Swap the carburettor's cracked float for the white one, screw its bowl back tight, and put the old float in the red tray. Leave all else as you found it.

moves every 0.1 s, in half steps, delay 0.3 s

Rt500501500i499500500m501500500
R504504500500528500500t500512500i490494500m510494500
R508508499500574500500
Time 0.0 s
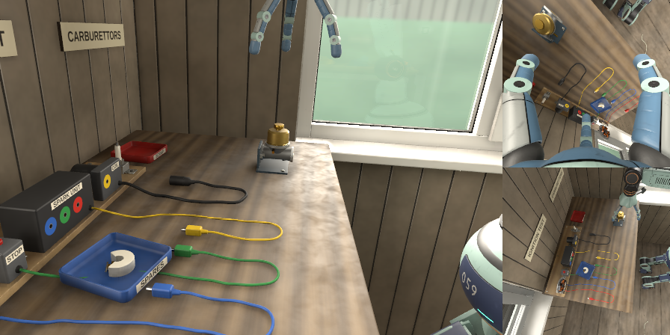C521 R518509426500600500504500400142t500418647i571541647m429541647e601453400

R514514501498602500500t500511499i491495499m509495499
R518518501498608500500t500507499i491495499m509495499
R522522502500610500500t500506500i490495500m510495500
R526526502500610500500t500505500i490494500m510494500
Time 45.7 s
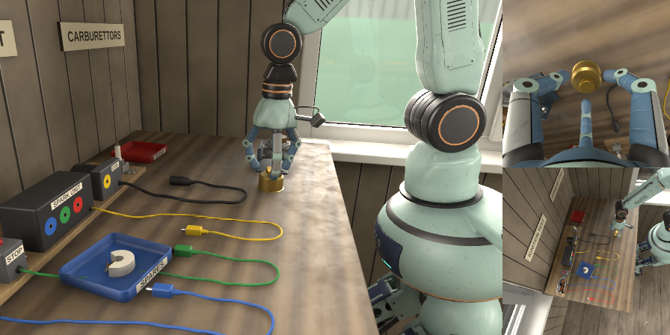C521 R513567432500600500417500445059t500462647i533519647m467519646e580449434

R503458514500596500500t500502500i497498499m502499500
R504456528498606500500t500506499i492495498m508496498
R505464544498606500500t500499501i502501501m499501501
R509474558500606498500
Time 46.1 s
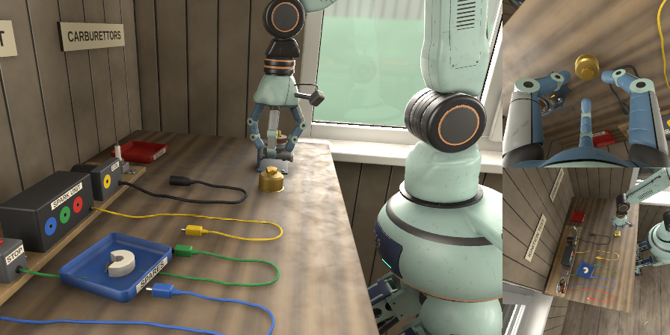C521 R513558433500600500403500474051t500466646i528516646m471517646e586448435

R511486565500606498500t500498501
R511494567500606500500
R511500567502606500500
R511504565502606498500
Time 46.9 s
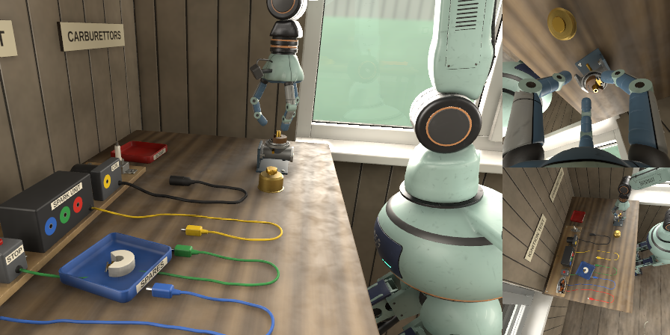C521 R518551458500600499477501597052t500466647i529517646m471517647e591447432

R501512512502580500500
R500506506502542500500
R502502500500512500500
hold
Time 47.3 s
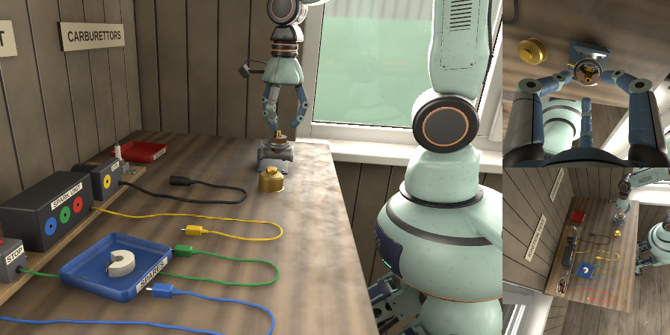C521 R519554465500600500555500583052t500466647i529517646m471517647e587448433

hold
R498500500500500500500
hold
R500500500
hold
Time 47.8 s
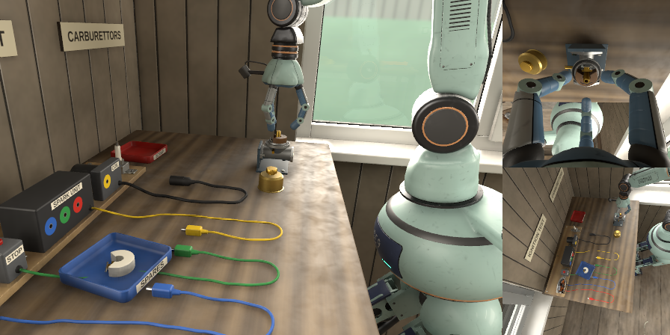C521 R519554465500600500560500580052t500466647i529517646m471517647e587448433

R500508500
R500520500
R500530500
R500530502
R500526502
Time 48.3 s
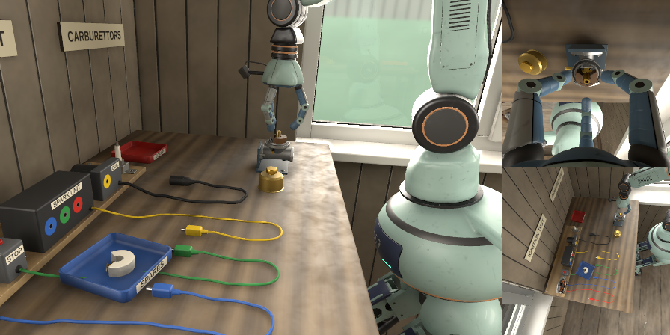C521 R519555465500600500560500580052t500466647i529517646m471517647e586448433

R500518500
R500510500
R500504500
hold
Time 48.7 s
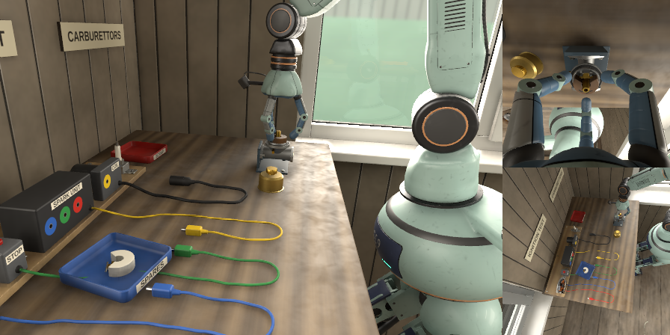C521 R519561465500600500560500580052t500466647i529517646m471517647e583449434

Rt500506500i496498500m504497500
hold
Rt500506500i496498500m504497500
Rt500506500i496498500m504498500
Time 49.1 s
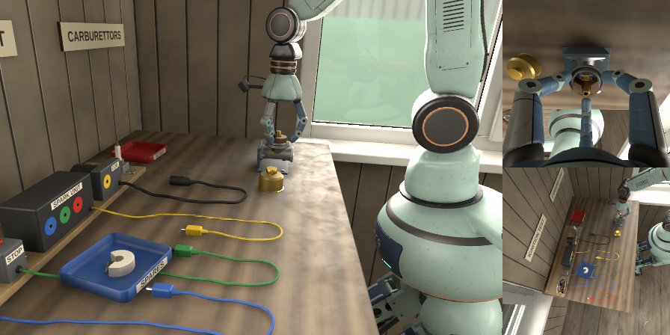C521 R519562465500600500560500580052t500466647i529517646m471517647e583449435

Rt500506500i496498500m504498500
Rt500501500i496498500m502499500
Rt500503499i497498499m503498499
Rt500507497i493496497m508496497
hold
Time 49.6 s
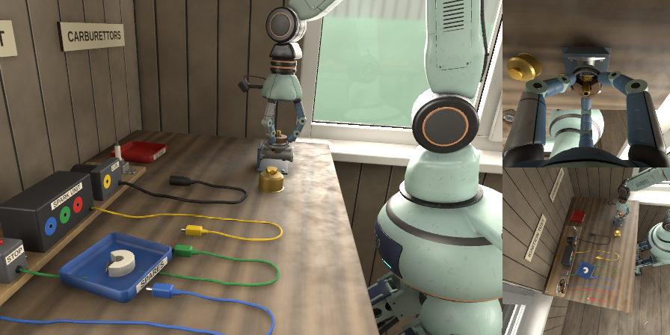C521 R519562465500600500560500580040t500473648i524514647m475514647e583449434

hold
R500490500
R500478500
R500466500
R500462500
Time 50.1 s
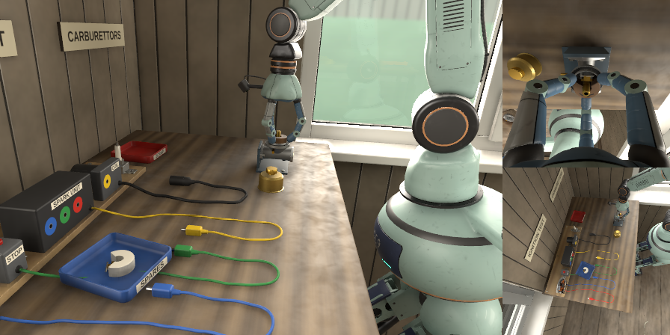C521 R519562465500600500560500580038t500474647i524514646m476514647e583449435

R500462500
R496464500
R474470502500496500500
R446478504500492500500
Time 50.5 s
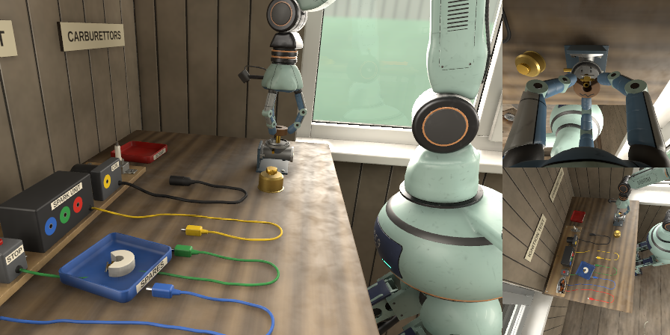C521 R519555465500600500560500580038t500475647i524514646m476514647e586448433

R420488504500490500500m506495497
R404498506500490500500
R400512506500490500500
R404528506500490500500
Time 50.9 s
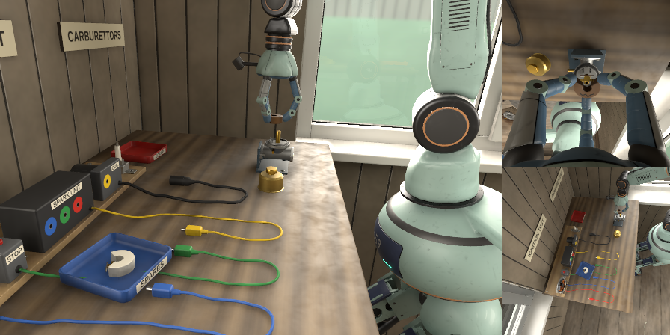C521 R513549465500600500558500582038t500475647i524514646m476514647e585448434

R426558504500490502500
R452584502500490502500
R478592502500490502500
R494588500500492502500
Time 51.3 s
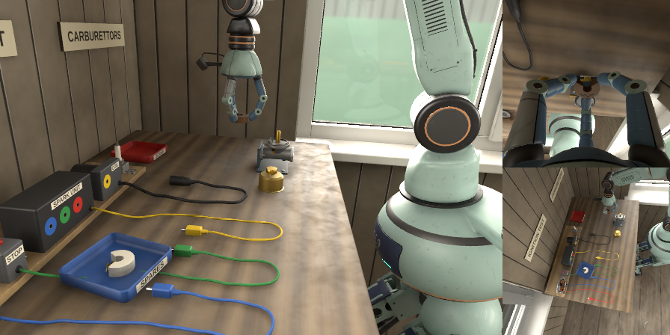C521 R492551467501600500551499586038t500475647i524514646m476514646e567453440

R500570500500490502500
R502548500500490502500
R502528500
R502518500
